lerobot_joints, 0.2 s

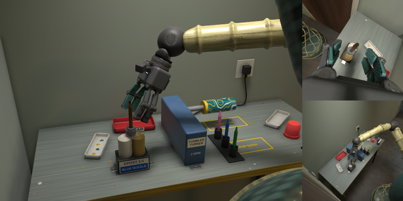R joints 123 40 67 104 136 58 136, 702 -18 200, -5 54 -84, 100 8 0, 70. Torso joints 490. Camera -46 263 613, 83 -37 -43, -41 -91 -1
{"j1.pos": 122.8, "j2.pos": 40.0, "j3.pos": 66.9, "j4.pos": 104.3, "j5.pos": 136.3, "j6.pos": 58.5, "j7.pos": 135.7, "grip.pos": 62, "t1.pos": 490.0}

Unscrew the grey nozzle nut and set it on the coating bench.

{"j1.pos": 122.7, "j2.pos": 39.8, "j3.pos": 66.7, "j4.pos": 104.6, "j5.pos": 136.0, "j6.pos": 57.8, "j7.pos": 135.9, "grip.pos": 62, "t1.pos": 490.0}
